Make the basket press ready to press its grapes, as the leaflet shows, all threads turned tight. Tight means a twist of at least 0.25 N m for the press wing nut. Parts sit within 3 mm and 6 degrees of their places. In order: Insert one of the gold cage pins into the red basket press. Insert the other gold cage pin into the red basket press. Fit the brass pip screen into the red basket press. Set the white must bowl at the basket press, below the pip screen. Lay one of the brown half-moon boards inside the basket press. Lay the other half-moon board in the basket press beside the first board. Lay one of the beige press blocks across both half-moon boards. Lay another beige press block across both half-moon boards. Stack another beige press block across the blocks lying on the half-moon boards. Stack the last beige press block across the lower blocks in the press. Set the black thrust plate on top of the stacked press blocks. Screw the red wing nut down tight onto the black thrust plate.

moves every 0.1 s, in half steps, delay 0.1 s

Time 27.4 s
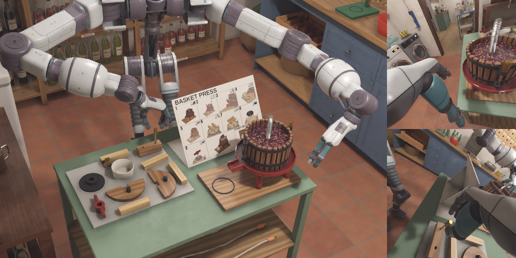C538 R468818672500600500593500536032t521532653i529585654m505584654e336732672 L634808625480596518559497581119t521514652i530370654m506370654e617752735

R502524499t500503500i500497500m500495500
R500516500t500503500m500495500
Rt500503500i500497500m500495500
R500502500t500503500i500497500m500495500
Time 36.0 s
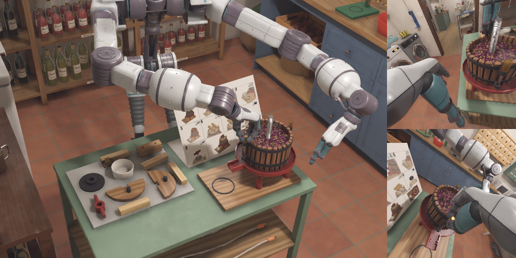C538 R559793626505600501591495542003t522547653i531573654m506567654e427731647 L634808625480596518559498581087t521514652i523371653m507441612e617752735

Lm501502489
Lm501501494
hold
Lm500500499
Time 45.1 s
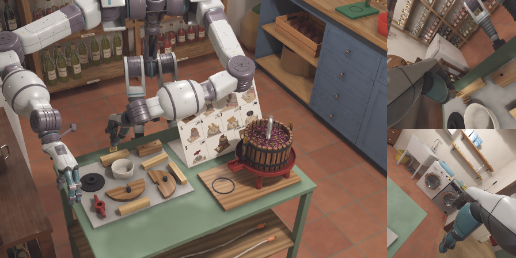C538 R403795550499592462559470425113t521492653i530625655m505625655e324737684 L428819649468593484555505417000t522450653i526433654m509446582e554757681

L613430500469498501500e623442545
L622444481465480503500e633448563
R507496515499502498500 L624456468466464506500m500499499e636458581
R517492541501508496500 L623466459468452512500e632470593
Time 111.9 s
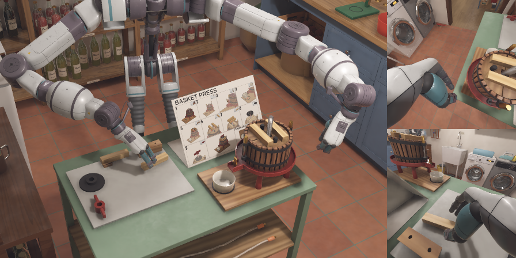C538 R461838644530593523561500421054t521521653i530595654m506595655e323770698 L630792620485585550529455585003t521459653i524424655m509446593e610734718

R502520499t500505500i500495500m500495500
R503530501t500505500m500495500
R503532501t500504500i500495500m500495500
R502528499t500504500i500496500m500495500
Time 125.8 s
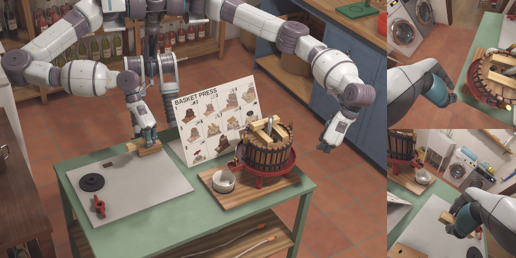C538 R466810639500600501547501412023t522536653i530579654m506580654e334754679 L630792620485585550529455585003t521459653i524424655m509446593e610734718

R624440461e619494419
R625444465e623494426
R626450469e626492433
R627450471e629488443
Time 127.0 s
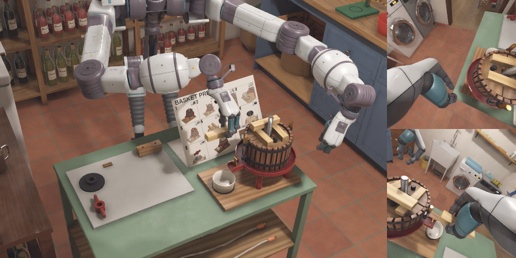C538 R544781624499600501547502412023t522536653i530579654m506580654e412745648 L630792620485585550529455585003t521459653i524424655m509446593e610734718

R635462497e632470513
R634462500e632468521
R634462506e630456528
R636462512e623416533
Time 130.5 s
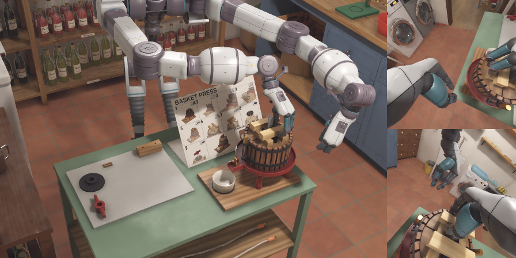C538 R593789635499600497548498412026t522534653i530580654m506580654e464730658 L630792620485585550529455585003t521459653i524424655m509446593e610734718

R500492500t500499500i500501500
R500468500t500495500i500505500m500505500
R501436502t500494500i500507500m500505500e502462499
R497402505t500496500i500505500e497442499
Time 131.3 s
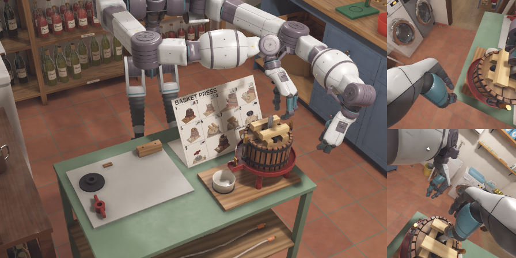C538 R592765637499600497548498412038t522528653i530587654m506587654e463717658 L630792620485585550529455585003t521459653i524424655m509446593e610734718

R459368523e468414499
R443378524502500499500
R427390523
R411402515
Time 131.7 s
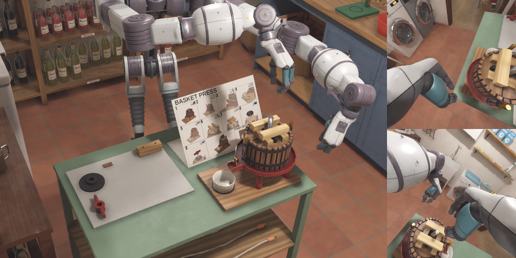C538 R584739642499600497548498412038t522528653i530587654m505587654e456700657 L630792620485585550529455585003t521459653i524424655m509446593e610734718

R395416512e411458482
R380436504e397468480
R370452499e385480479
R365474492498496501500e374500479
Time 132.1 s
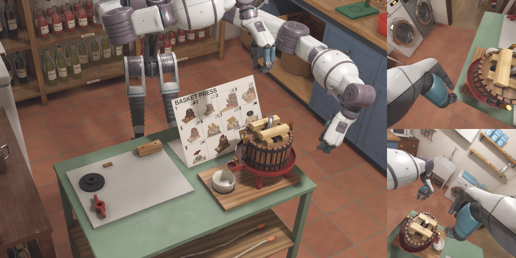C538 R564722644500600497548497412038t522528653i530587654m505587654e438692653 L630792620485585550529455585003t521459653i524424655m509446593e610734718

R362490487495492497500e358512482
R362508482490488495500e343526486
R359518479484486490500e333538496
R361530478479484488500e323558505
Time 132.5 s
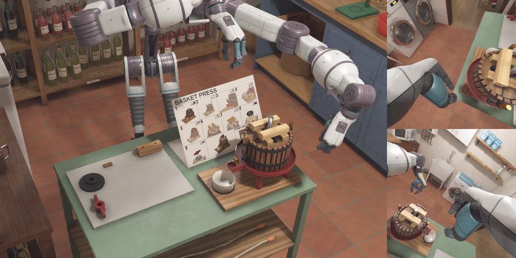C538 R538718642503600492552492415038t522528653i530587654m505587654e410694649 L630792620485585550529455585003t521459653i524424655m509446593e610734718

R363536478475482487500e321566518
R367546477473482487500e320574533
R371554475473482487500e321578550
R375558474478482490500e330574566
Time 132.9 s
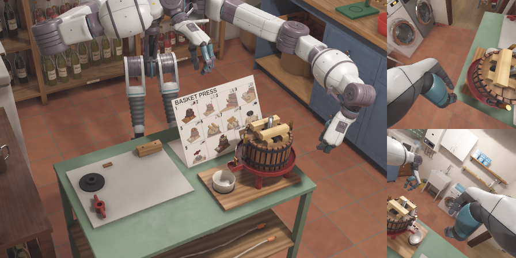C538 R511724637514596476560472425038t522528653i530587654m505587654e375706653 L630792620485585550529455585003t521459653i524424655m509446593e610734718

R378564473484482497500e342566577
R382568472492482502500e359554584
R386570471500480508500e376536587
R390574469510480513500
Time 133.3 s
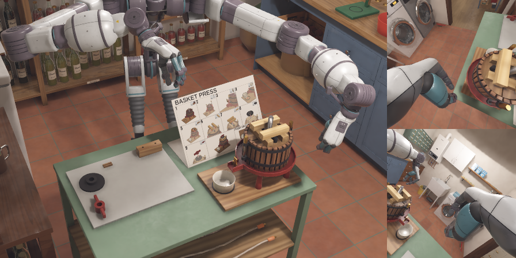C538 R487736631521592466567461437038t522528653i530587654m505587654e343720667 L630792620485585550529455585003t521459653i524424655m509446593e610734718

R393578466518482517500
R399582466523484520500
R402584468527484521500
R404588469527484521500
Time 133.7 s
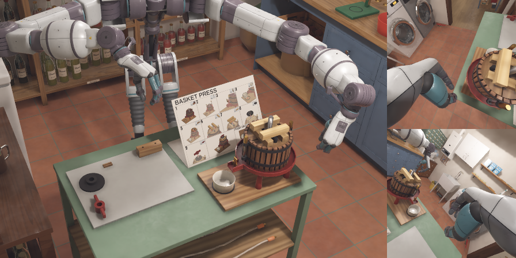C538 R464752625514596477579475444038t522528653i530587654m505587654e325724682 L630792620485585550529455585003t521459653i524424655m509446593e610734718

R405592471527484519500e472510530
R409596476521484514500e475514529
R411598477516486512500e477518528
R414602481511490507500e471524536
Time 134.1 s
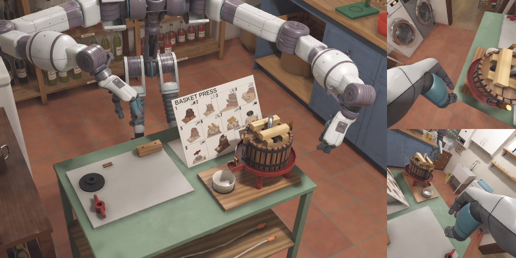C538 R445771620503600495587494450038t522528653i530587654m505587654e319727688 L630793620485585550529455585003t521459653i524424655m509446593e610734718

R416606484e471524541
R419612490e471524542
R424612492e475522539
R427616495e478522536
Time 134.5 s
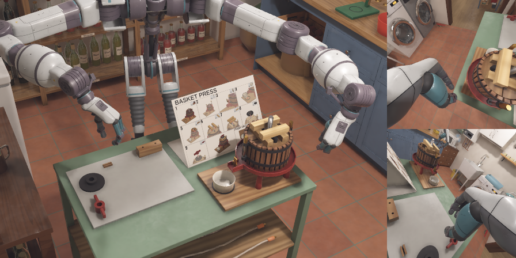C538 R428792617501600500589500454038t522528653i530587654m505587654e313731696 L630792620485585550529455585003t521459653i524424655m509446593e610734718

R432620498e482522531
R437622501e487522525
R443622505e493522517
R452614509
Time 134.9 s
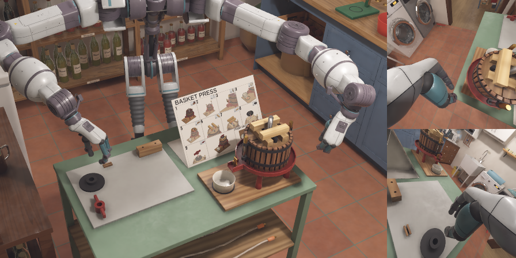C538 R414816616501600500589500454038t522528653i530587654m505587654e310736702 L630792620485585550529455585003t521459653i524424655m509446593e610734718

R465600509
R481580506
R493560504
R499532503
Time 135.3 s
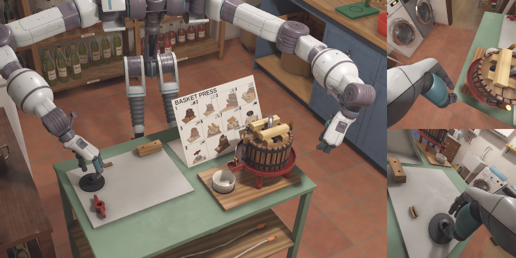C538 R407837618501600500589500455038t522528653i530587654m505587654e309740704 L630792620485585550529455585003t521459653i524424655m509446593e610734718

hold
hold
hold
R500500500
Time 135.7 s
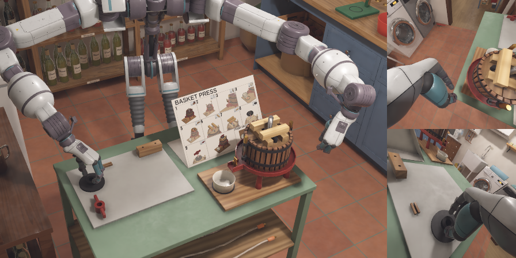C538 R407841618501600500589500454038t522528653i530587654m505587654e310742704 L630792620485585550529455585003t521459653i524424655m509446593e610734718

R500504500t500496500i500504500m500504500
R500508500t500493500i500508500m500508500
R501512502t500491500i500509500m500510500
R501512502
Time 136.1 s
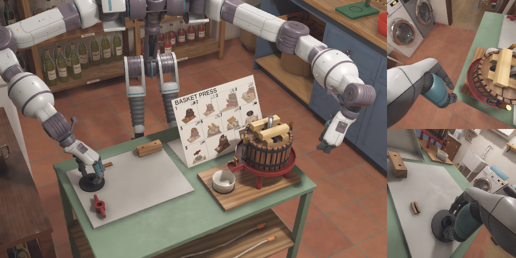C538 R407842619500600500589500454048t522524653i530592654m505592654e310742704 L630792620485585550529455585003t521459653i524424655m509446593e610734718

R501512502
R500512500
R500512500
R499512498
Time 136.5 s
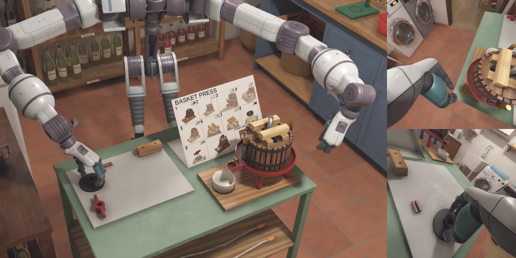C538 R407844619501600500589500454058t522519653i530597654m505598654e310743703 L630792620485585550529455585003t521459653i524424655m509446593e610734718

R500512500
R500510500
R500506500
R500500500
hold
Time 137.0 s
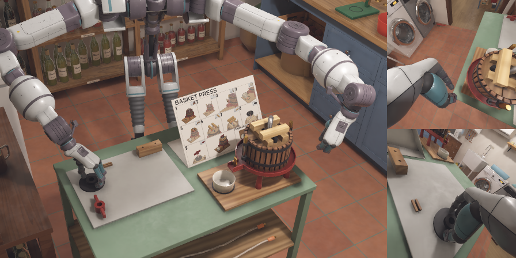C538 R407846619500600500589500454058t522519653i530597654m505598654e311744703 L630792620485585550529455585003t521459653i524424655m509446593e610734718

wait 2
Rt499500500
hold
Rt500503500i500498500m500497500
Rt500505500i500495500m500495500
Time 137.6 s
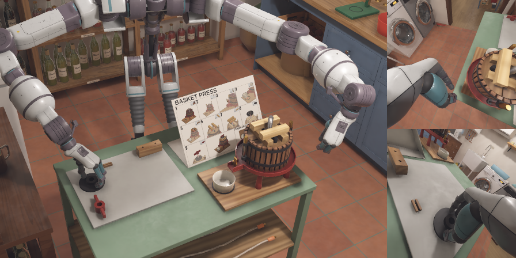C538 R407846619500600500589500454058t521519653i530597654m505598654e311744703 L630792620485585550529455585003t521459653i524424655m509446593e610734718

hold
Rt500504500i500495500m500495500
Rt500504500i500496500m500495500
Ri500496500m500495500
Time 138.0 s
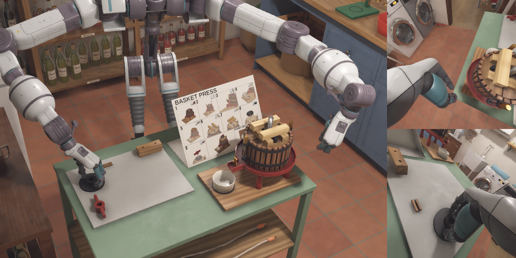C538 R407846619500600500589500454049t522523653i530592654m505592654e311744703 L630792620485585550529455585003t521459653i524424655m509446593e610734718

Rt500504500i500496500m500495500
Rt500504500i500496500m500495500
Rt500504500i500496500m500495500
Rt500504500i500501500m500495500
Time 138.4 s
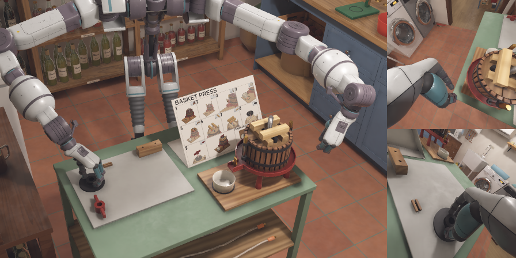C538 R407846619500600500589500454040t522526653i530587654m505586654e311744703 L630792620485585550529455585003t521459653i524424655m509446593e610734718

Rt500502500i500499500m500499500
Rt501512497i499492498m501497498
Rt501519495i499487497m501494497
Rt501518496
R500494500t501518496i500488497m500492498
R506478498
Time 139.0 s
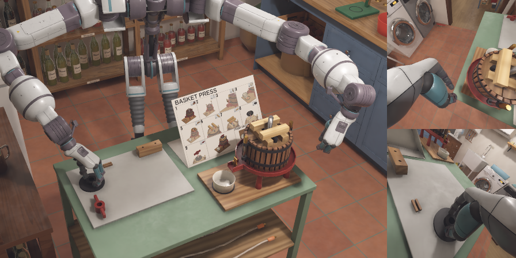C538 R407846619500600500589500454035t522530653i530585654m506584654e311744703 L630792620485585550529455585003t521459653i524424655m509446593e610734718

R524462495t501519496i500487497
R559448488t501522494i499486496m501492497
R594442485t502525494i499484496m501491497
R617440484501498502500t502526493i499484496
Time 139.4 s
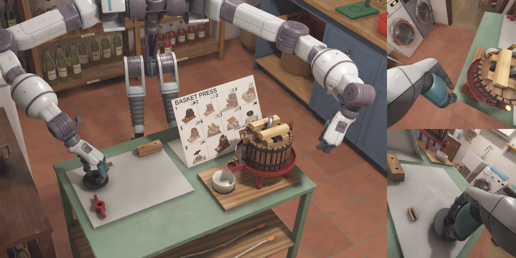C538 R414839617501600500589499454034t521530653i530585654m506584654e312743701 L630792620485585550529455585003t521459653i524424655m509446593e610734718

R623440485e551504434
R622440489e554500433
R619436492e554498437
R619436498e560500437
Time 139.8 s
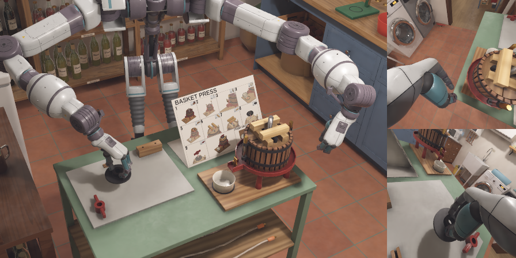C538 R438828615499600500589501455034t521530653i530585655m506584655e321745689 L631792619485585550529455585003t521459653i524424655m509446593e610734718

R620434500e564498436
R620434502e568494437
R621436504e573494437
R621432504497500499500e575490439
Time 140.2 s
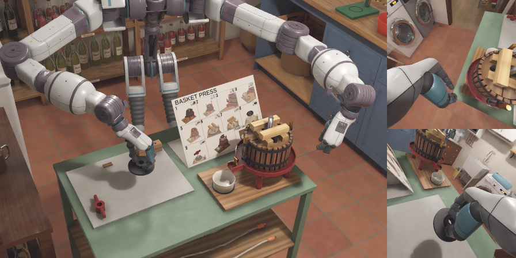C538 R462816615499600500589501455034t521530653i530585655m506584655e334744676 L630793620485585550529455585003t521459653i524424655m509446593e610734718

R618432509492500496500e573492446
R614436515484500488500e561500460
R615432519479500486500e558500465
R615434519487500492500e577494457
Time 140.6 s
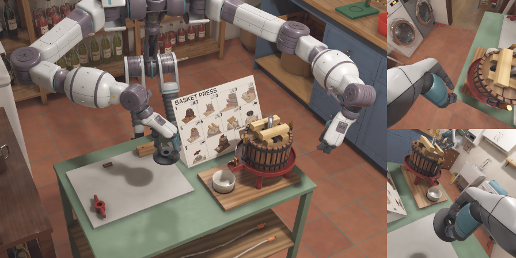C538 R486803616504600493589493455034t521530653i530585655m506584655e348743665 L631792619485585550529455585003t521459653i524424655m509446593e610734718

R619434517501500502500e600482446
R621434512513502508500e624466440
R622438516518500511500e631460444
R622436521513500507500e627462456
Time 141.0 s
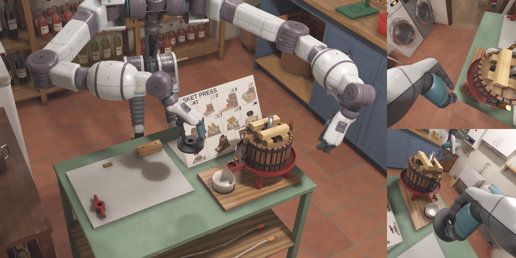C538 R509790620502600496589496454034t521530653i530585655m506584655e367740655 L630792620485585550529455585003t521459653i524424655m509446593e610734718

R619436526505500503500e618466467
R616438529e614468475
R616440531e613468479
R619444532e615468485
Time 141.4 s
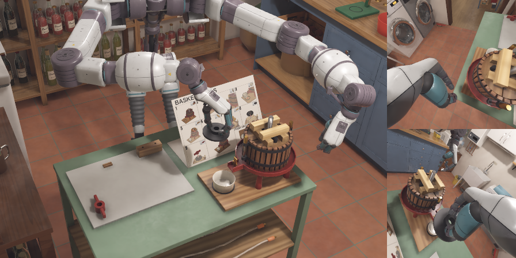C538 R533779625500600501589501454034t521530653i530585655m506584655e392733648 L630792620485585550529455585003t521459653i524424655m509446593e610734718

R621446533e617468493
R622452535e620468500
R621456538e621470506
R619466540e619476511
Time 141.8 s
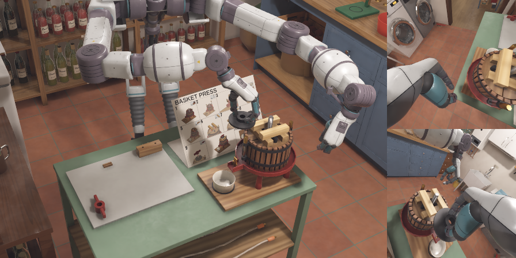C538 R558769631499600501589501454034t521530653i530585655m506584655e416727646 L631792619485585550529455585003t521459653i524424655m509446593e610734718

R618474541e616482516
R606490536e603488520
R582506529
R545522517
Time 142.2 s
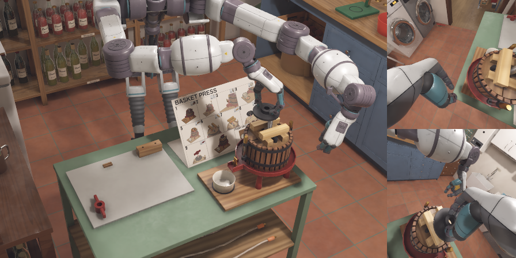C538 R580766639499600501589501454034t521530653i530585655m506584655e439723649 L631792620485585550529455585003t521459653i524424655m509446593e610734718

R515526508
R497516499
hold
hold
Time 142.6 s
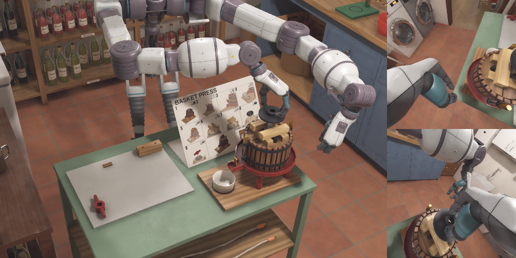C538 R584770641500600500589500454034t521530653i530585655m506584655e445725651 L630792619485585550529455585003t521459653i524424655m509446593e610734718

hold
hold
hold
hold
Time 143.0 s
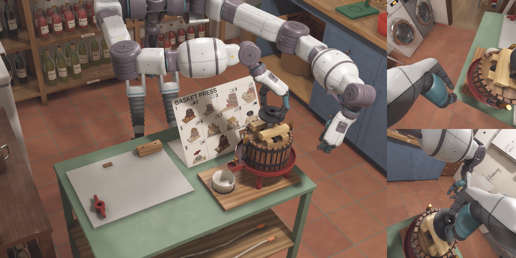C538 R584770641500600500589500454034t521530653i530585655m506584655e445725651 L631792620485585550529455585003t521459653i524424655m509446593e610734718

hold
hold
R499496503
hold
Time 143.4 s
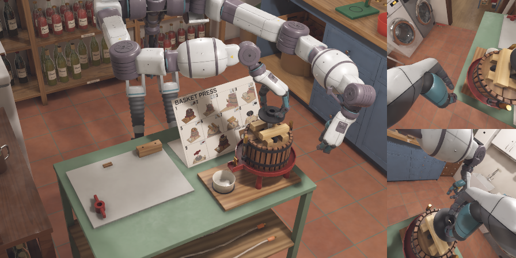C538 R584770641500600500589500454034t521530653i530585655m506584655e445725651 L630792620485585550529455585003t521459653i524424655m509446593e610734718

hold
hold
R499494498
R499490496498500501500t503525493i499483495
R498492494
